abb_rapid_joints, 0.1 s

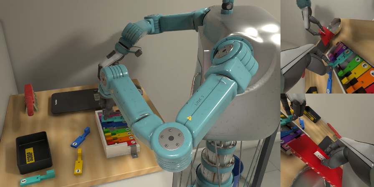R joints 81 29 -79 113 48 -78 59, 484 -38 105, 0 0 -100, 91 41 0, 8, tips 16 34 125, 24 57 125, 6 57 126. L joints 54 53 -48 120 70 -68 -15, 455 175 88, 16 7 -98, -40 92 0, 1, tips 15 -35 124, 16 -57 125, 6 -44 66. Torso joints 329. Base. Camera 233 975 641, 10 -86 -49, -99 -12 0
T_ROB_R: MoveAbsJ [81.0,29.4,-79.1,113.2,47.7,-78.2,58.6], vmax, fine, tool0;
T_ROB_R: g_MoveTo 8.2;
T_ROB_R: Set_thumb [15.6,33.9,124.7];
T_ROB_R: Set_index [24.3,57.4,125.1];
T_ROB_R: Set_middle [6.0,56.8,125.5];
T_ROB_L: MoveAbsJ [53.6,53.0,-48.0,120.0,70.1,-68.2,-14.8], vmax, fine, tool0;
T_ROB_L: g_MoveTo 0.7;
T_ROB_L: Set_thumb [15.3,-35.0,123.9];
T_ROB_L: Set_index [15.9,-57.4,125.3];
T_ROB_L: Set_middle [6.5,-43.8,66.4];
Set_torso [329.4];
Set_base [0.0,0.0,0.0];

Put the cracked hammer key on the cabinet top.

T_ROB_R: g_MoveTo 0.0;
T_ROB_R: Set_thumb [16.1,40.9,122.8];
T_ROB_R: Set_index [23.8,54.8,124.2];
T_ROB_R: Set_middle [6.3,53.1,124.0];
T_ROB_L: MoveAbsJ [54.1,53.1,-47.6,120.2,70.5,-68.6,-14.3], vmax, fine, tool0;
T_ROB_L: g_MoveTo 0.0;
T_ROB_L: Set_thumb [15.2,-38.8,122.9];
T_ROB_L: Set_index [16.8,-54.0,124.1];
T_ROB_L: Set_middle [6.4,-43.7,66.1];
Set_base [-0.2,0.0,0.0];
